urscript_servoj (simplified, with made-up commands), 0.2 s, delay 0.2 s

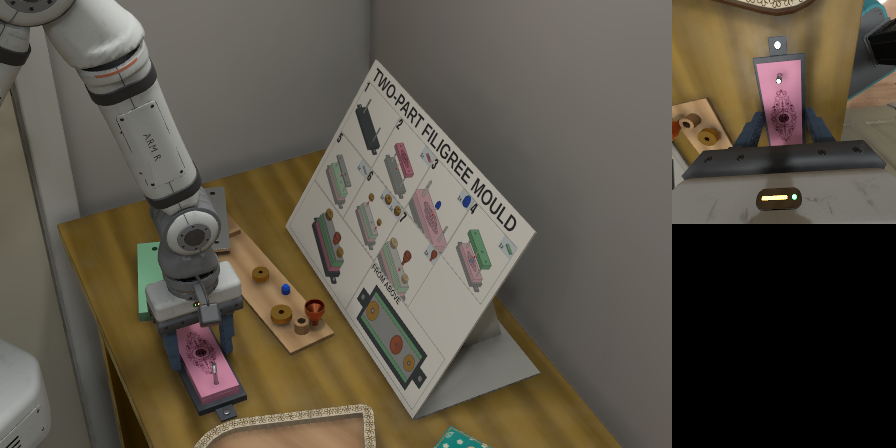R joints 38 27 139 -1 14 -93, 328 -208 30, -1 0 -100, -83 56 0, 60. Torso joints 475. Base. Camera -438 -882 1093, 65 40 -65, 52 -86 0
servoj([0.6582, 0.4712, 2.4313, -0.0235, 0.2414, -1.6170])
rq_move(116)
set_torso([0.475])
set_base([0.000, 0.000, 0.0000])

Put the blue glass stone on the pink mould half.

servoj([0.6579, 0.4310, 2.4329, -0.0219, 0.2803, -1.6181])
